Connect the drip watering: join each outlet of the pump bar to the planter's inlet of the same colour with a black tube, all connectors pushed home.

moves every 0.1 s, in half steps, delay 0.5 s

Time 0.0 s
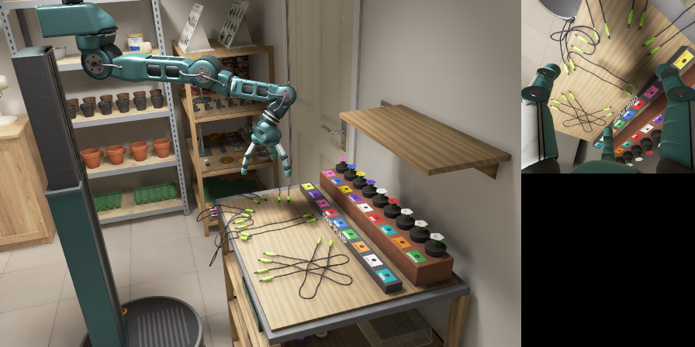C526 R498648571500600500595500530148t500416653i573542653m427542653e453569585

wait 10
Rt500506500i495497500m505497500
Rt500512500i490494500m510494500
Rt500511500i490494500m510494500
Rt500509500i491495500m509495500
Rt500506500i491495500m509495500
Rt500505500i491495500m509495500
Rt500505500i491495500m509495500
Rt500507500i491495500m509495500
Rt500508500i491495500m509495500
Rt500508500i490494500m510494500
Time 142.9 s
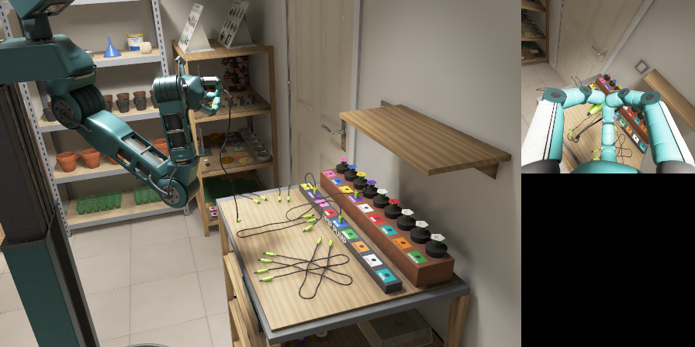C526 R465581551563534570574500433002t500486638i504502637m492504638e438628499

R517526538500506502500i494497495m507496495
R515540526500508502500i494497496
R513554515499510504500
R512560511499512506500
R514562509497514505500
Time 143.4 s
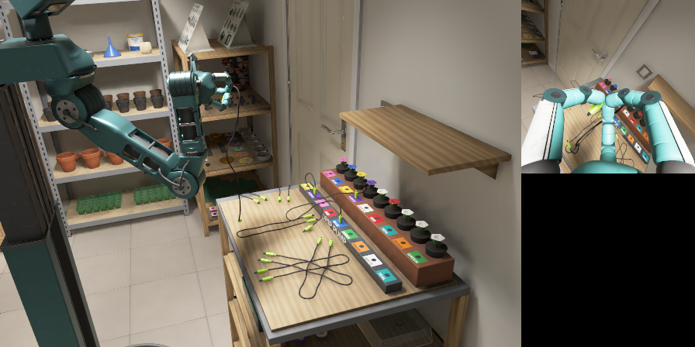C526 R471582564563534570574500433002t500486638i504502637m492504638e441628512

R522564511497516505500
R529568510498518508500
R533570509498518510500
R533572507496518509500
R531574506494520507500
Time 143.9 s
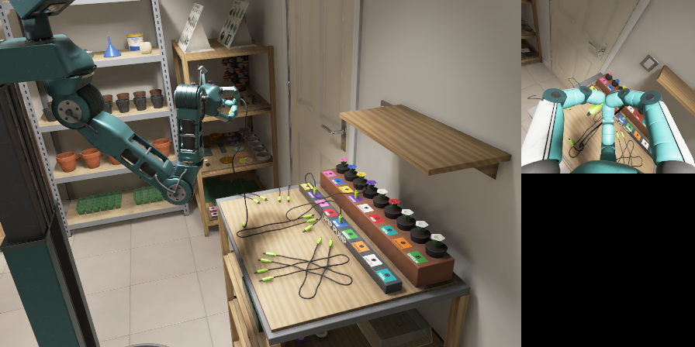C526 R475594569567537564569502427002t500486638i504502637m492504638e433637520

R529574506493520507500t500506496i493496495m508495495
R532572504494518509500t500507495i492496494m509495494
R536570505496518509500i491495493m510494493
R538570506496520507500t500508494m511494492
R536570505496520507500t500509494i490494492
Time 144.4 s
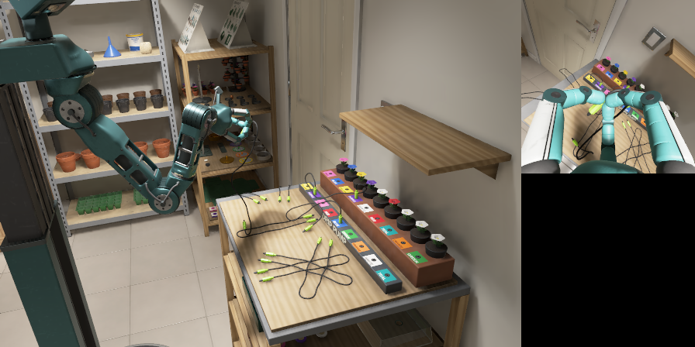C526 R484615572574545550554504416002t500486638i504502637m492504638e421647525

R532570502494518507500
R528566502493514505500
R518552500493510503500m512493491
R510534500495508503500
R504514499
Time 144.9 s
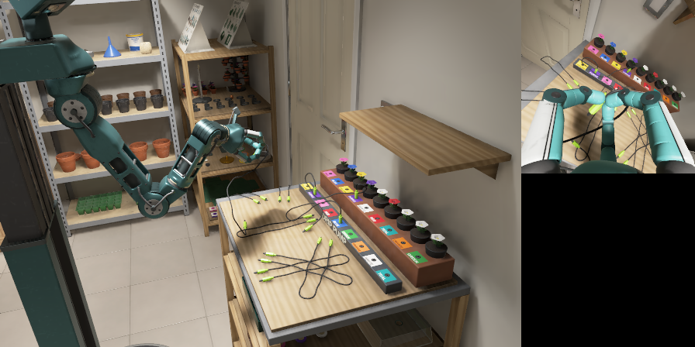C526 R494635573578553534538504408002t500486638i504502637m492504638e411652528

R500504500
R500500500
hold
hold
hold
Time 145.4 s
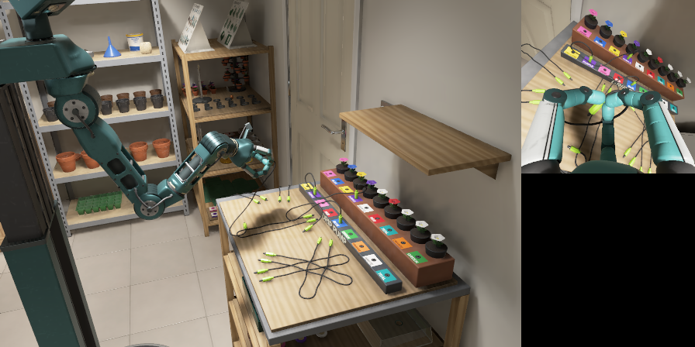C526 R499649573579557523528500404001t500486638i504502637m492504638e406654530

hold
hold
B501500500
B509500500
B524500500
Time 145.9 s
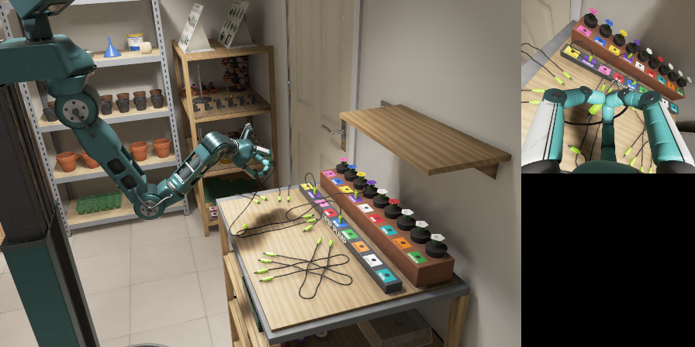C526 R499649573579557523528500404001t500486638i504502637m492504638e406654530

B540500500
B549500500
B553500500
B549500500
B539500500
B525500500
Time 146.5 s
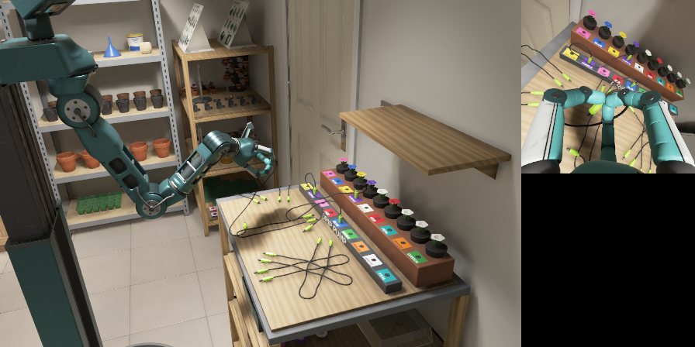C526 R502648574579557523528500404001t500486638i504502637m492504638e411654531

hold
hold
hold
hold
hold
